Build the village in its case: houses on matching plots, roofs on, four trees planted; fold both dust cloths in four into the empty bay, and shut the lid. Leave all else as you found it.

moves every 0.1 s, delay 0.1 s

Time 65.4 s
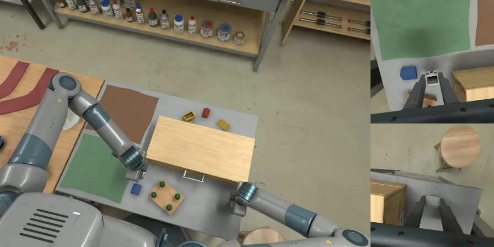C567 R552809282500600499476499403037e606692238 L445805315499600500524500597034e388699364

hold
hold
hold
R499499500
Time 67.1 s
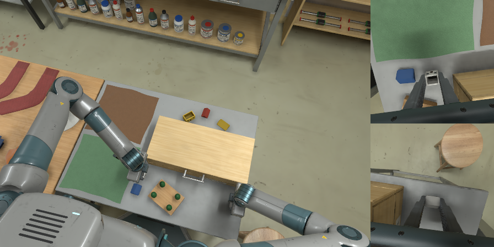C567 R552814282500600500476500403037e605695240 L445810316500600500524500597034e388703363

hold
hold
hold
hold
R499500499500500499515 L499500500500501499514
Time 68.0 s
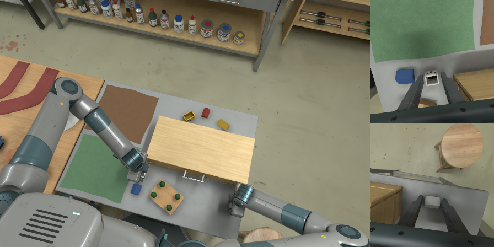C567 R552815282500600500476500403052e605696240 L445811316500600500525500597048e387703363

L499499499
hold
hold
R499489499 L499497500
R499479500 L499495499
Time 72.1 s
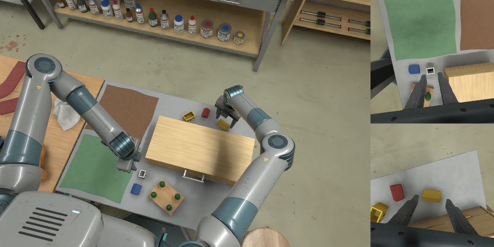C567 R546803382500600500578500438074e569698308 L442778319500600500524500597031e381676366

hold
hold
R500499498
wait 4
R499503499
R498508499
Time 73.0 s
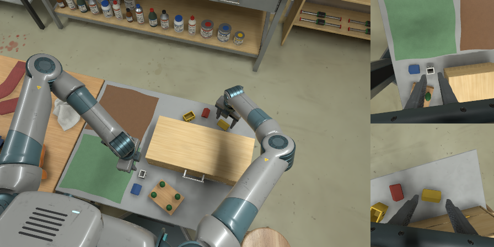C567 R546803382500600500578500437074e569698308 L442778319500600500524500597031e381676366

R498516500
R498521500
R499522501
R499521500500499500500
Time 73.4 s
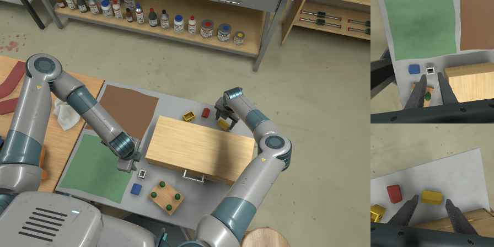C567 R546809382500600500578500438074e567702308 L442778319500600500524500597031e381676366

R499517500
R499513499
R499508499
hold
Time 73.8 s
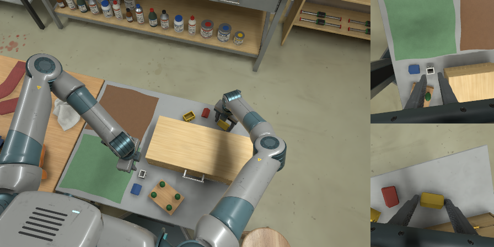C567 R546814382500600500579500438074e565705309 L442778319500600500524500597031e381676366

L500499499
hold
hold
R499499499500500500496 L499499499
hold
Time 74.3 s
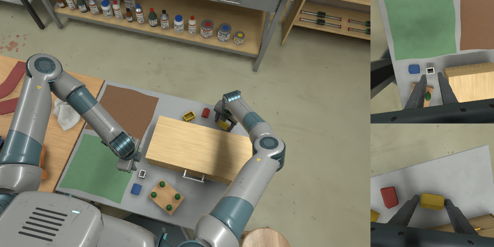C567 R546814382500600500579500438074e564706309 L443778319500600500524500597031e381676366

R499499499500500500496
R499499499501500500496
hold
R500499499500500500496
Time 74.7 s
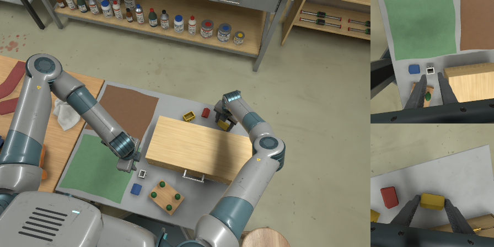C567 R546815382500600500579501438066e564706309 L442778319500600500524500597031e381676366

R500498499500500500496
R500498499500500500496
R499498499500500499496
R499499499500500499496
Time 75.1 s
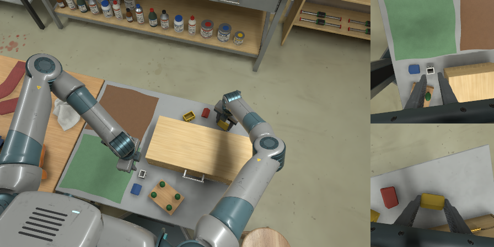C567 R546814382500600500579501438060e564706309 L442778319500600500524500597031e381676366

hold
R499499499500500500496
R499499499500500500505
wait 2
R499489498e501492502
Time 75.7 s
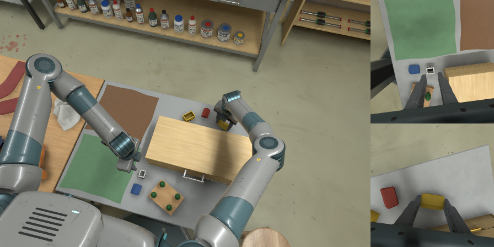C567 R546814382500600500579500438059e564706309 L442778319500600500524500597031e381676366

R500478498
R500462498
R500450498
R501439498
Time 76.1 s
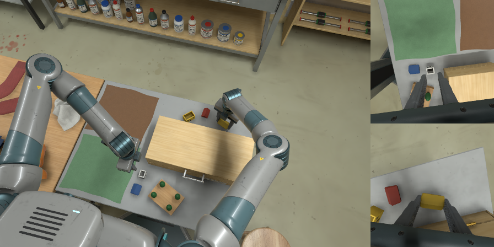C567 R546806382500600501578500438059e568699308 L442778319500600500524500597031e381676366

R500432496500501500500
R500431488499504500500
R498435476499508500500
R496451459499513501500
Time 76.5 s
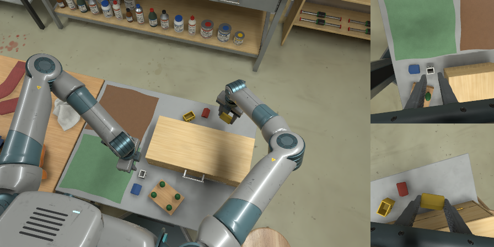C567 R546788381500600501577500437059e573690306 L442778319500600500524500597031e381676366

R494467444499518501500e533473465
R492483433499522501500
R491492427499524501500
R490498425499525501500
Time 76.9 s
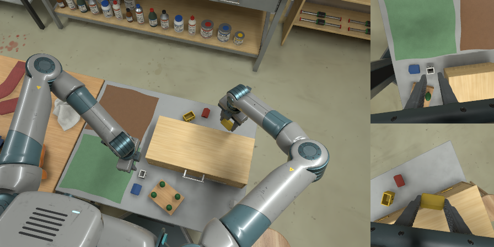C567 R545778362500600501562501421059e585679293 L442778319500600500524500597031e381676366

R489500424499525501500
R489501424499525500500
R490501424499525500500e523501458
R490501424499525500500e521502458
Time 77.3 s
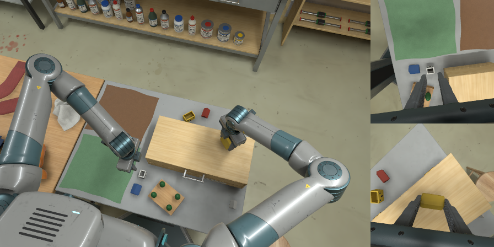C567 R542778339500600501539501408059e594679279 L442778319500600500524500597031e381676366

R490500425499526501500e520503456
R489499425499526501500e518505456
R490500425499525501500e516507455
R490500425499525500500e515507455
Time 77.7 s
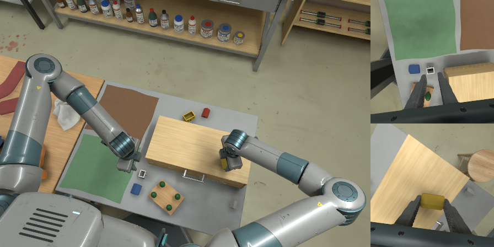C567 R540778317500600501513501401059e601680265 L443778319500600500524500597031e381676366

R490501426499525500500
R490508428499524500500
R490518433499523500500
R492535445500518500500
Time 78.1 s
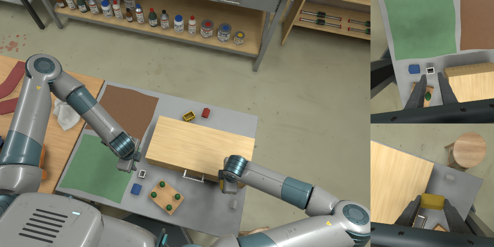C567 R538780295500600500487500401059e604684251 L442778319500600500524500597031e381676366

R494549461500513500500e500527488
R496559477e496530502
R497561489e494529512
R498556495e493527514
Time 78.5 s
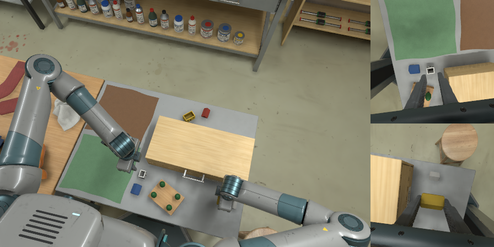C567 R537794285500600500476500403059e604691248 L443778319500600500524500597031e381676366

R498549498e493525513
R499539498e493520512
R499530499
R499518499
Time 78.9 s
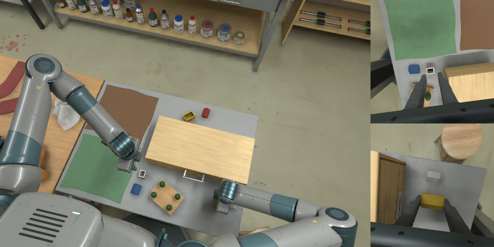C567 R537811285500600500476500403059e602700253 L443778319500600500524500597031e381676366

hold
hold
hold
hold
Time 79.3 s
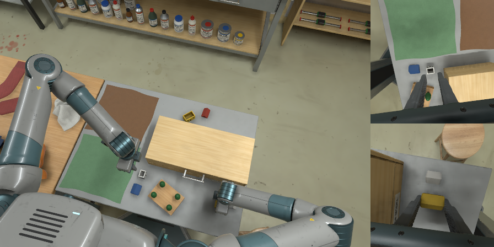C567 R537813285500600500476500403059e601701253 L442778319500600500524500597031e381676366

R499500500
R499501500
R499502500
R499502499
R499502499
hold
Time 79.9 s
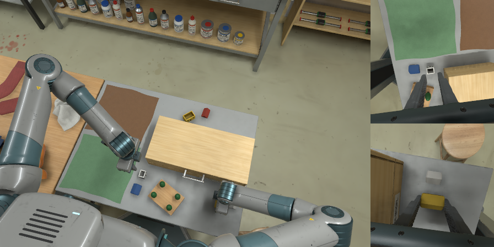C567 R537814285500600500476500403059e601702253 L443778319500600500524500597031e381676366

R499501499
hold
hold
hold
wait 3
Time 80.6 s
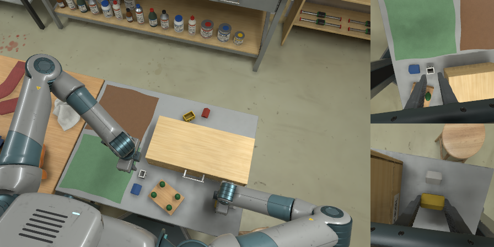C567 R537815285500600500476500403059e601702253 L442778319500600500524500597031e381676366

hold
R498500500500501500514
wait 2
R499499499500500500500
hold
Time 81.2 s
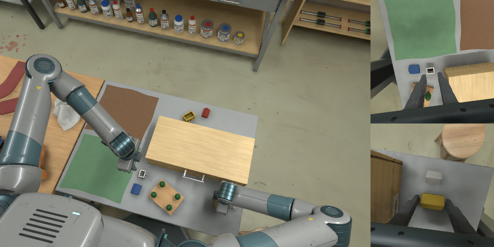C567 R536815285500600500475500403073e601702254 L443778319500600500524500597031e381676366

hold
hold
R499490500
R499479501
R499464501
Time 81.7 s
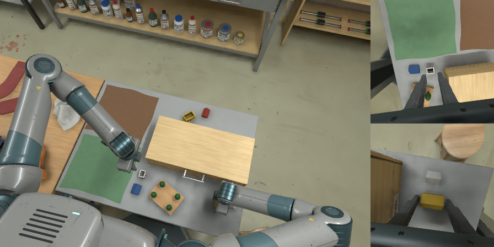C567 R536813285500600500475500403073e601701253 L443778319500600500524500597031e381676366

R500453501
R500442502e508469488
R500435504
R499433511
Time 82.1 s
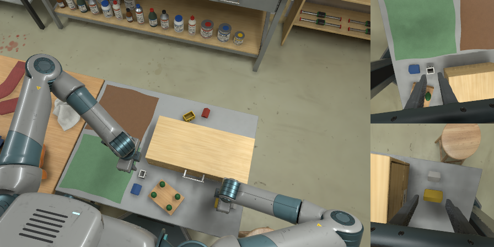C567 R537797286500600501475500403073e604693249 L443778319500600500524500597031e381676366

R497437522
R495449537
R493464552e492480542
R492479562e487484554
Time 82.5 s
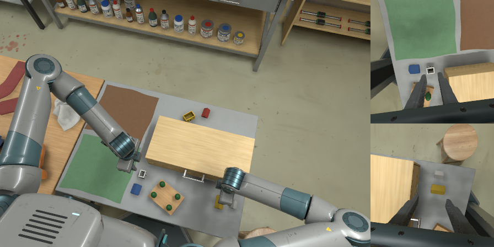C567 R536780295500600500475500403073e604685252 L442778319500600500524500597031e381676366

R491489568500501499497
R491495570500502500500
R490497571
R490498570
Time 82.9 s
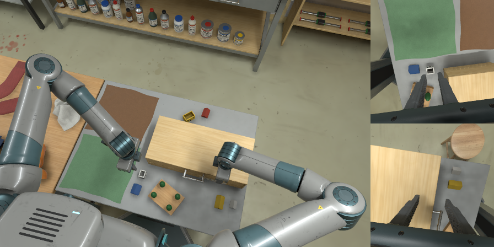C567 R534778313500600499474499403070e600682266 L442778319500600500524500597031e381676366

R490498571501501500500
R491499571e473500550
R491499571501502499500e471498550
R491499571
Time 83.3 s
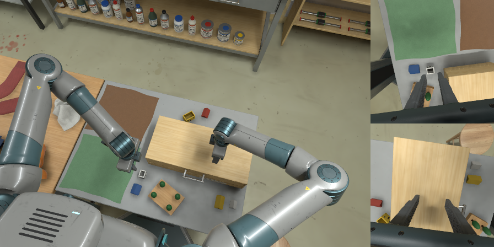C567 R531778338500600499473499404070e591682285 L443778319500600500524500597031e381676366

R491499571501502500497
R491498571
R491498571501502500500
R491498570
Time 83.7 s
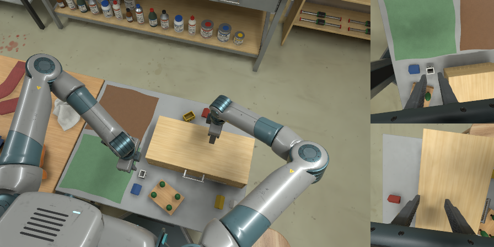C567 R528778360500600499471499404067e580683299 L442778319500600500524500597031e381676366

R491499570
R491500570501501499500
R491503569e447510543
R492512566501502499500
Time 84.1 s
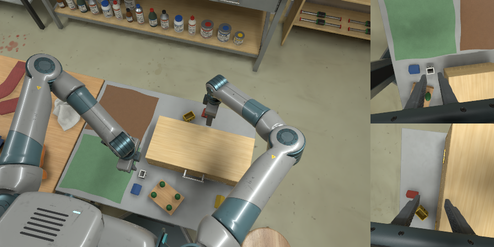C567 R526778379500600499470499405067e571685309 L442778319500600500524500597031e381676366

R493524559
R494539543
R496548527
R498551513
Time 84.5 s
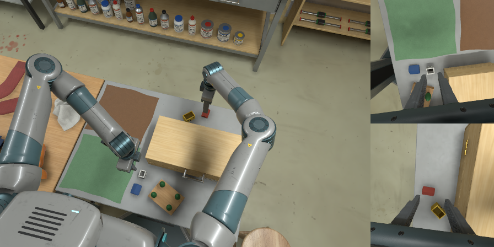C567 R523787397500600498468498405067e550693322 L442778319500600500524500597031e381676366

R500548504
R501539500
R500530499
R500518499
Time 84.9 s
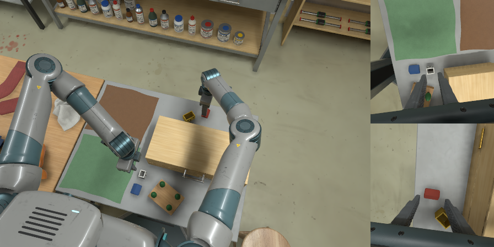C567 R523800399500600499468499405067e545701323 L442778319500600500524500597031e381676366

R499509498501500500500
hold
hold
hold
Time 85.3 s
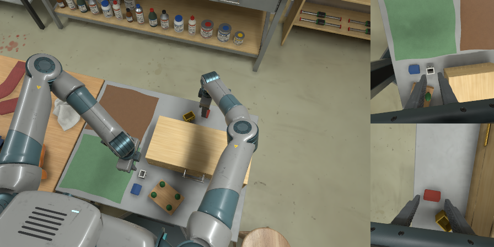C567 R523803399500600500468500405067e544704322 L442778319500600500524500597031e381676366

R500499499
R500499499
R500500499
R500503499
R500508498
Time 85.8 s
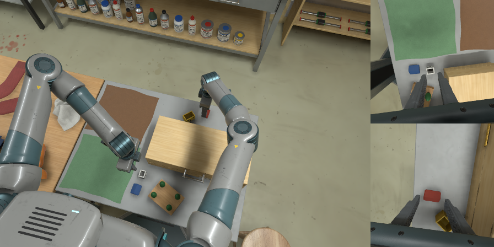C567 R523804399500600500468500405067e544704322 L442778319500600500524500597031e381676366

R501515498
R501520498
R501522498
R501520499501500500500
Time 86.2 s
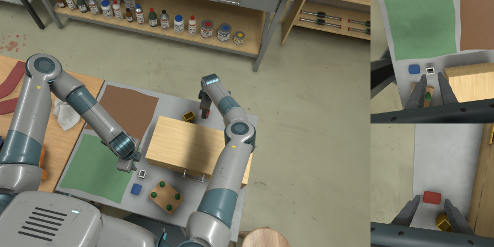C567 R523808399500600499468499405067e542706322 L442778319500600500524500597031e381676366

R501516499
R500513498
hold
hold
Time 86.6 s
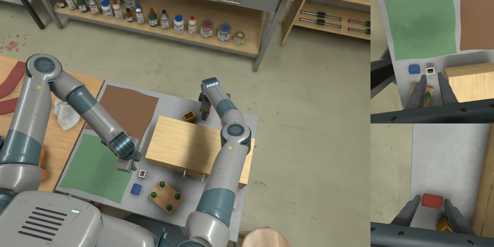C567 R523814399500600500468500405067e539711322 L442778319500600500524500597031e381676366

hold
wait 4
R501498498
hold
hold
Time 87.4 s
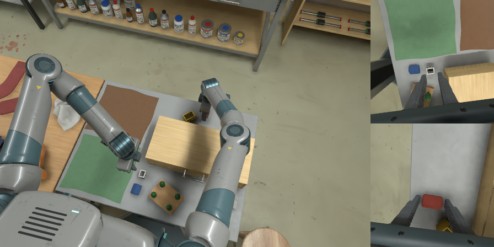C567 R524815399500600500468500405067e539711322 L442778319500600500524500597031e381676366

R500498498
hold
hold
R500499498500500500496
hold
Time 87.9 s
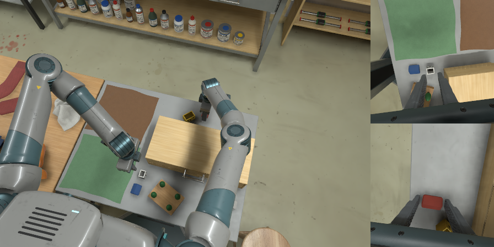C567 R524814399500600500468500405065e539711322 L442778319500600500524500597031e381676366

R499499498500500500496
R499498498500500500496
R499498498500500500496
R500498498500500500496
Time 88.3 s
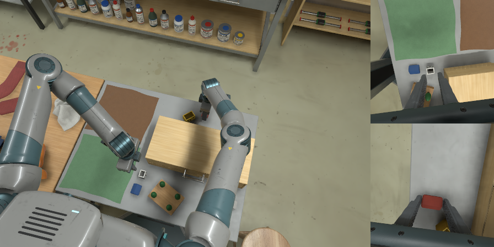C567 R524815399500600500468500405057e539711322 L442778319500600500524500597031e381676366

R500498499500500500496
R500499499500500500496
R499499499500500500496
R499499498500500500496
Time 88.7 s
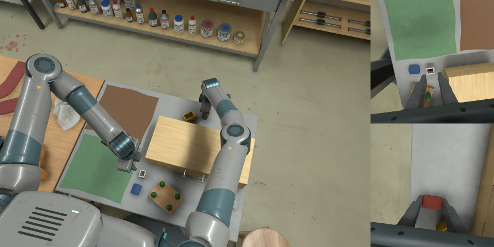C567 R524814399500600500469500405052e539711322 L442778319500600500524500597031e381676366

hold
R500499498501500500496
R500499498501500500505
hold
hold
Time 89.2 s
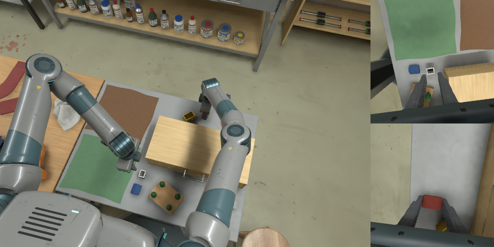C567 R524814399500600500468500405051e540711322 L442778319500600500524500597031e381676366

hold
R500489498
R499478498
R499462498
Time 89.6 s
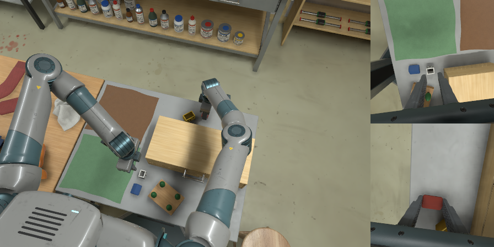C567 R524813399500600501468501405051e541710322 L442778319500600500524500597031e381676366

R499450498499500500500
R499439497
R499432495
R499431486
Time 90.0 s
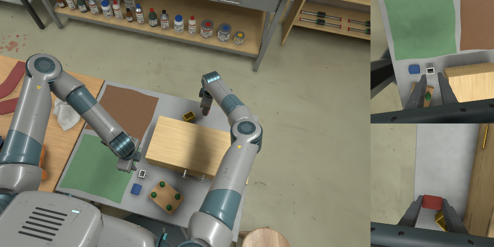C567 R524799398500600501468501405051e546702322 L442778319500600500524500597031e381676366

R499436474
R499451457e541463480
R499467442499499500500
R498482431
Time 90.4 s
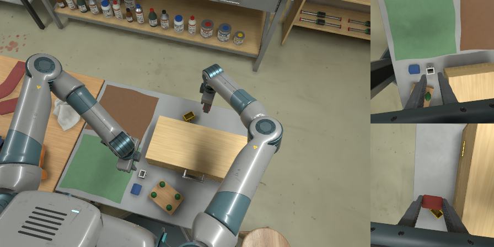C567 R523781391501600501469501405051e558689318 L442778319500600500524500597031e381676366

R498492426
R498497424498499501500
R498499424
R498500424499498500500
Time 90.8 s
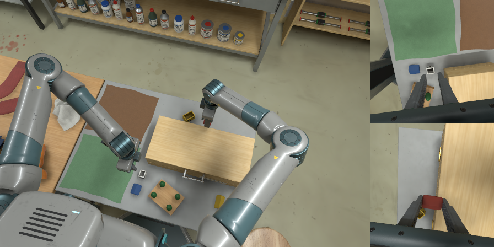C567 R523777369501600501470501405051e572683307 L442778319500600500524500597031e381676366

R498500423499498500500
R498500423e529497465
R498501423
R498501424499499501500
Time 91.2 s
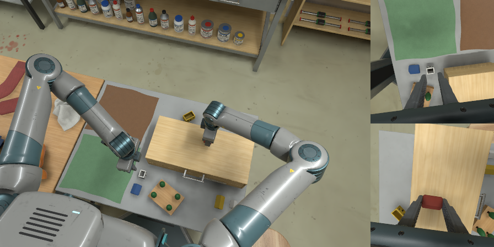C567 R523778344501600501471501404051e585682293 L442778319500600500524500597031e381676366

R497500424
R497500424499498500500
R497500424e519504466
R497500425499498500500e517505466
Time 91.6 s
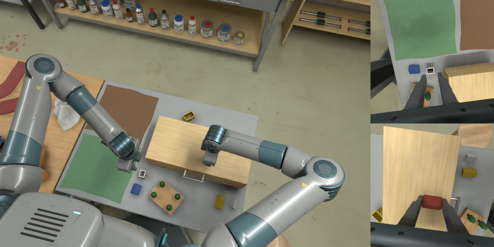C567 R523778321500600501473501404051e593683281 L443778319500600500524500597031e381676366

R498501425e517506464
R498508427e515512465
R498518432499499500500
R498534445
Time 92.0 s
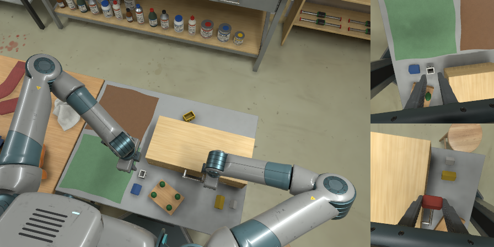C567 R523779301500600501474501403051e597685273 L442778319500600500524500597031e381676366

R498549460499499500500
R498558476e497537494
R498561488e493536501
R498556495e492532504
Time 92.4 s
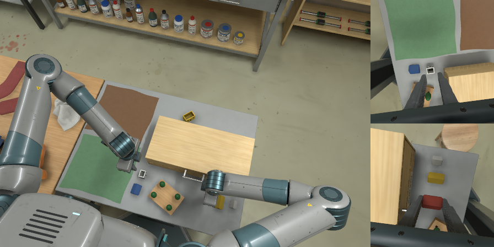C567 R523794289500600499475500403051e599695267 L443778319500600500524500597031e381676366

R499550497e492527504
R499539498
R499530499
R499518500
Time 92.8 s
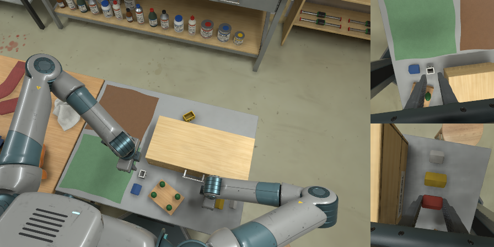C567 R523810288500600499475500403051e596705268 L442778319500600500524500597031e381676366

hold
hold
hold
hold
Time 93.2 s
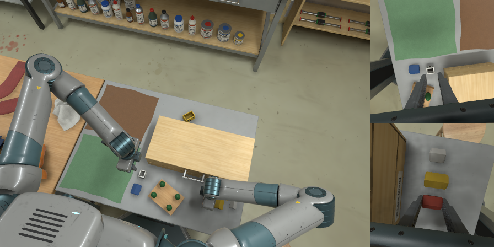C567 R523813289500600500475500403051e595706268 L442778319500600500524500597031e381676366

hold
hold
hold
R498499500
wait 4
R499500499
R499501499
R499502499
R499503499
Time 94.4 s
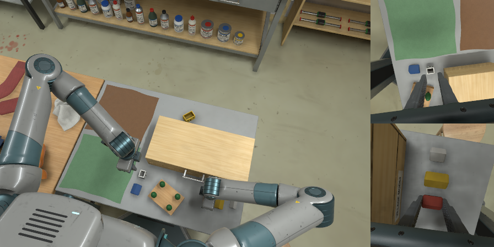C567 R523813289500600500475500403051e595707268 L442778319500600500524500597031e381676366

R499503500
R499503500
hold
R499501499
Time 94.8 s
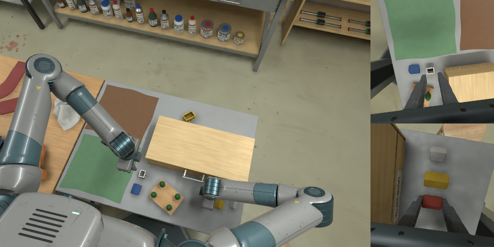C567 R523814289500600500475500403051e595707268 L442778319500600500524500597031e381676366

hold
hold
hold
R499500499500500500514
hold
